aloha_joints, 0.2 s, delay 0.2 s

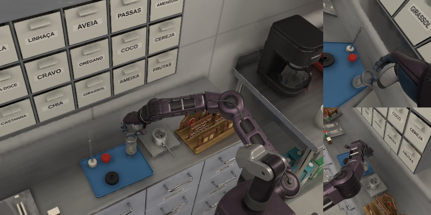R joints 109 10 -116 75 88 -44 44, 606 68 144, 0 0 -100, 89 46 0, 24, tips 12 21 104, 20 57 105, 6 58 105, -9 34 56, -18 33 50. Torso joints 705. Base. Camera -207 556 1322, 54 -42 -73, -56 -83 6
[1.894, 0.169, -2.020, 1.311, 1.541, -0.772, 0.772, 0.30, 0.012, 0.021, 0.104, 0.020, 0.057, 0.105, 0.006, 0.058, 0.105, -0.009, 0.034, 0.056, -0.018, 0.033, 0.050, 0.705, 0.000, 0.000, 0.000]

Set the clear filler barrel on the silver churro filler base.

[1.879, 0.169, -2.028, 1.313, 1.522, -0.760, 0.784, 0.72, 0.012, 0.003, 0.104, 0.020, 0.075, 0.105, 0.006, 0.076, 0.105, -0.009, 0.033, 0.055, -0.018, 0.033, 0.050, 0.705, 0.000, 0.000, 0.000]
